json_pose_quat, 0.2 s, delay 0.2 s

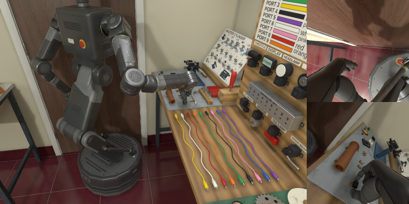R 183 -538 848, 12 -12 -99, 72 70 0, 14, tips 15 26 125, 16 67 126, 6 43 74, -10 40 66, -21 39 59. L -70 257 531, -11 -55 -83, 5 -84 54, 96, tips 15 12 123, 21 -106 124, 4 -106 125, -13 -107 122, -28 -104 102. Base. Camera -747 -974 1484, 69 49 -54, 58 -82 0
{"right": {"position": [0.183, -0.538, 0.848], "rotation": [0.080, 0.388, 0.918, -0.032], "gripper": 0.014, "thumb": [0.015, 0.026, 0.125], "index": [0.016, 0.067, 0.126], "middle": [0.006, 0.043, 0.074], "ring": [-0.010, 0.040, 0.066], "little": [-0.021, 0.039, 0.059]}, "left": {"position": [-0.070, 0.257, 0.531], "rotation": [0.285, 0.957, 0.010, -0.059], "gripper": 0.096, "thumb": [0.015, 0.012, 0.123], "index": [0.021, -0.106, 0.124], "middle": [0.004, -0.106, 0.125], "ring": [-0.013, -0.107, 0.122], "little": [-0.028, -0.104, 0.102]}, "base": [0.000, 0.000, 0.000]}

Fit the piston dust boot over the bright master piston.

{"right": {"position": [0.182, -0.539, 0.848], "gripper": 0.000, "thumb": [0.015, 0.036, 0.125], "index": [0.016, 0.055, 0.126], "middle": [0.006, 0.044, 0.074]}, "left": {"position": [-0.070, 0.258, 0.531]}}
